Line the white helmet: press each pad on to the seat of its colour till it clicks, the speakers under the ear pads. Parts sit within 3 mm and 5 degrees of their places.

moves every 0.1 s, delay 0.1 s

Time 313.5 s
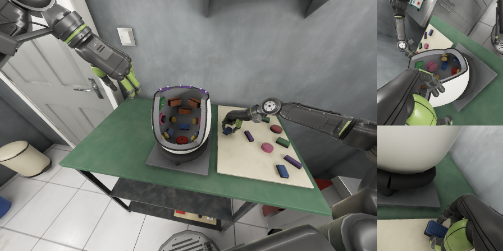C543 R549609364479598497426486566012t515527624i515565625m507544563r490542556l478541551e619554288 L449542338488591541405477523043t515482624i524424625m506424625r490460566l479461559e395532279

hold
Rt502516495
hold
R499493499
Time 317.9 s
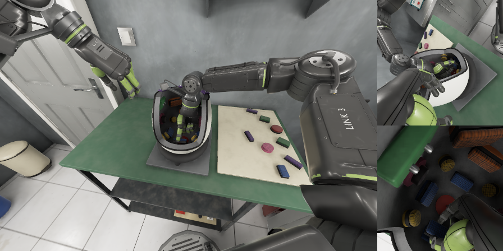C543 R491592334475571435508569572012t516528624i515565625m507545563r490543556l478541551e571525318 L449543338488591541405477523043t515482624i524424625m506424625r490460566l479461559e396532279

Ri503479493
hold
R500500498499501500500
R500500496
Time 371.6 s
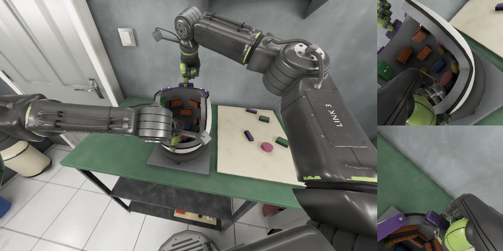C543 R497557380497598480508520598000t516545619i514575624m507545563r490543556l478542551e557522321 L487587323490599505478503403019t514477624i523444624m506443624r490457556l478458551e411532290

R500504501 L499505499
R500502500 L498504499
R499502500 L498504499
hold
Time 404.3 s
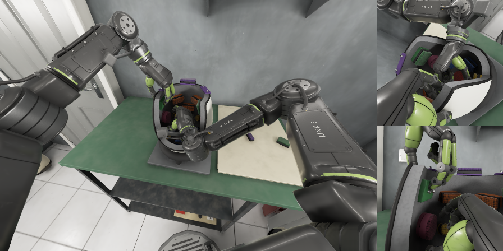C543 R482582354446560559522443579037t515511624i515582625m506543574r490540566l479539559e571542322 L472560357488597523405482525026t517475624i528433626m503434626r490457556l478458551e425534295

Rt500510500i500488500
Rt500508500i500495500
Rt500502500i500495500
Rt500503500
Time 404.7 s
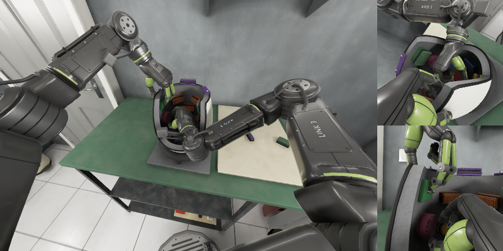C543 R482582354446560559522443579017t515524624i515568625m506543574r490540566l479539560e571542322 L472560357488597523405482525026t517475624i528433626m503434626r490457556l478458551e425534295

Rt500503499i500495499 Lt504448467
Rt501517496i502483495m500500498r500500498l500500498
Rt500505499i500494499m500501500r500499500l501500500
Rt501514496i502487496m500500498r500500498l501500498
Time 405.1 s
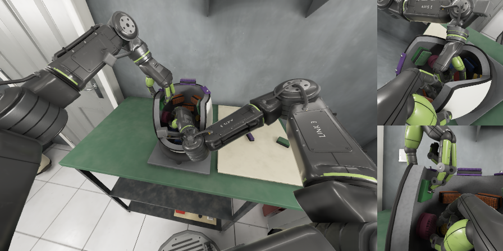C543 R482582354446560559522443579001t516534623i516557623m506543573r490540565l478539559e571542322 L472560357488597523405482525026t517475624i527433626m503434626r490457556l478458551e425534295

R499499500t499492502i498510503m500500501r500500501l500500501
R497500500m500500501l500500501 Lt503448468i494524491m502524488
R496500501 L503505499
R495499501t500495501i499508501r500500501 L504505498
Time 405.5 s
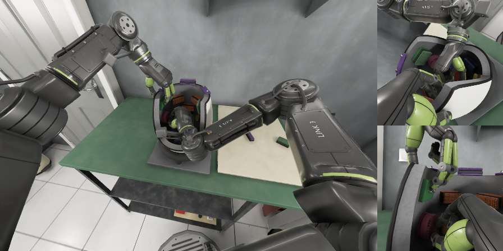C543 R481583354446561559522443579007t515530624i516561625m506544574r490540566l479539559e570542323 L472560358488597523405482525026t517475624i528433626m505434626r490457556l478458551e425534295

R493499501i499507501 L505506498
R491499501 L506507498
R490499502i500505501 L506507498i494522492m498522490
R488499502e492498502 L506508498t506447471i493526489m498525486
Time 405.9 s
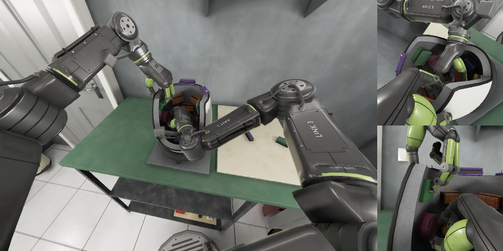C543 R480582355447561560523443579011t515528624i515565625m506544574r490540566l479539560e569543323 L472560358487596523405481524027t516477624i527435625m507436625r490457556l478458551e424535295

Re491498501 L506508498
hold
Rt501505499i501499500
Rt501512497i501492498m500500497r500500497l500500498
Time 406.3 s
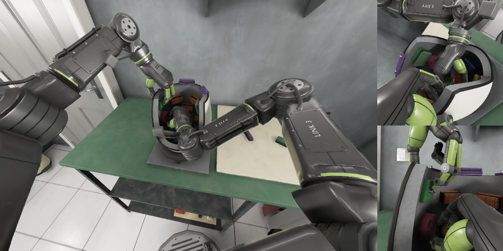C543 R479583355448560560524443578012t515527624i515564624m506544574r490540566l479539560e567542324 L472561358486596524405480524027t516480624i529439624m504439624r490457556l478458551e424535296

R490499501t502514496i502489497m500500498r500500498l501500498
R496499499500498500500t502509498i501494499 L500504500
R503499496500499499500t502496501i500502501m500500501r500500501l500500501 L498502501
R506500493498500496500t500485503i499509502m500500502r500500502 L498502501
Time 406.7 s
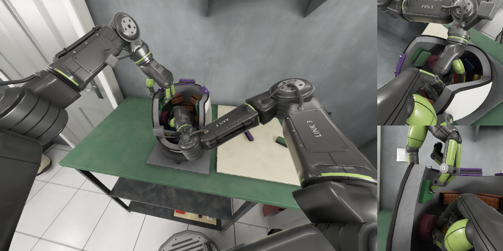C543 R480582355448560560524443578000t515538621i516560624m506544572r490540564l479539558e568542323 L473560357487596523405481525026t516480624i529438624m504439624r490457556l478458551e424534295

R508499491495500493500t499485503i499511502 L498502499
R505497487491498487500t500491501e503479496
R502497482486496482500i500503500e501472495
R501496475481495481500e502470493
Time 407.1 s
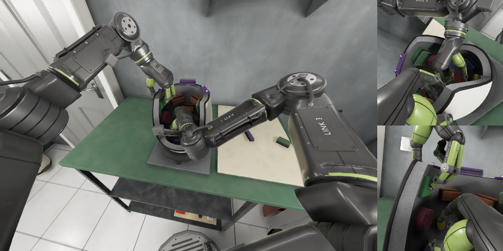C543 R483583350457574552514448584019t515523624i515571626m506544574r490540566l478539559e570538322 L473561357487596523405481525026t516479624i529437624m504438624r490457556l478458551e425535295

R504495470477495482500e504471491
R506494466475495486500e507477491
R508493464474495490500e511483491
R511493463475496493500e514487491
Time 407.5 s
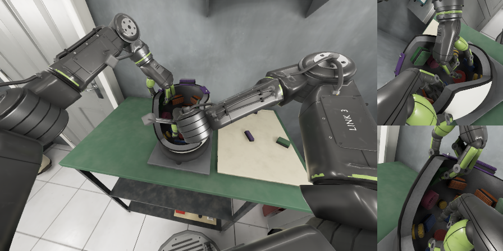C543 R486582336474595520498479598020t515522624i515571626m506544574r490540566l478539559e572526318 L473561357487597523405481525026t517479624i529437624m504438624r490457556l478458551e425535295

R514493463475497495500e515492491
R518493463474497496500
R522493464474498497500
R528495469475500497500
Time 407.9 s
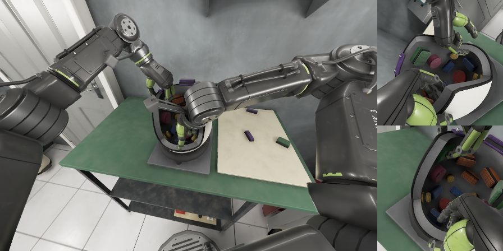C543 R494580318481597482492517598020t515522624i515571626m506544574r490540566l478539559e579522314 L473561357487597523405482525026t517479624i529437624m504438624r490457556l478458551e425535295

R533497475477502498500
R536499483480504499500
R537502492484505499500t500495500i500505500
R536505501489506498500t500483500i500517500
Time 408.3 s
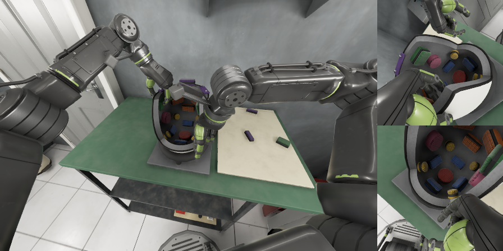C543 R508579308482587453496547588020t515522624i515571626m506544574r490540566l478539559e593527309 L473561357487597523405482525026t516479624i529437624m504438624r490457556l478458551e425535295

R534507508494507498500t500480500i500519500
R536510516498507499500e529514478
R541513524501506499500
R543514530505504499500
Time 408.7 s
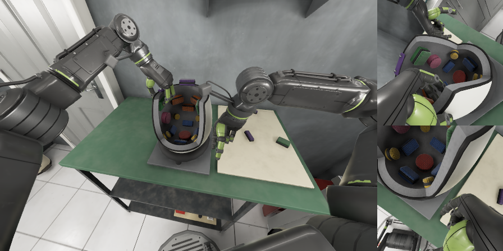C543 R524582313478583449505553584049t515503624i515590626m506544574r490540566l478539559e607534300 L473561357487597523405482525026t516479624i529437624m504438624r490457556l478458551e425535295

R544516533509503499500i500501500
R543517535511501499500
R542517536513499499500
R540516536514497497500
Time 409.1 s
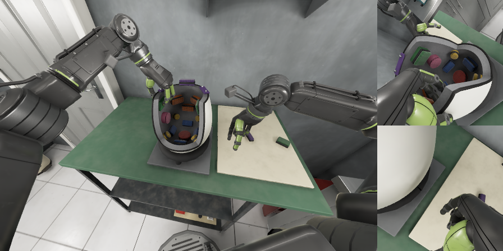C543 R544590329477589460508542590051t515501624i515592626m506544574r490540566l478539559e618543288 L472561357487597523405482525026t516479624i529437624m504438624r490457556l478458551e424535295

R540516536515495496500
R540515537516494495500
R540515536517493493500
R536514532516492492500
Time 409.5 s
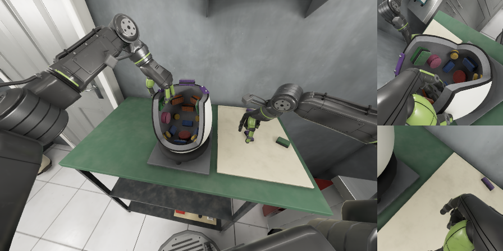C543 R562597346485597479503521598051t515501624i515592626m506544574r490540566l478539559e624549278 L472561357487597523405482525026t516479624i529437624m504438624r490457556l478458551e424535295

R532514529515491492500
R526512524513492493500
R520511518510493494500
R510512509506496496500
